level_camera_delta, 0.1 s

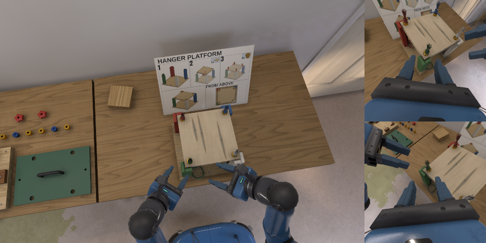R 111 807 98, -69 64 34, 44 0 90, 50. L -21 829 98, 39 64 66, 86 -1 -51, 50. Base. Camera 1940, -1 94 33, 100 1 0

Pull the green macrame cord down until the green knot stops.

done
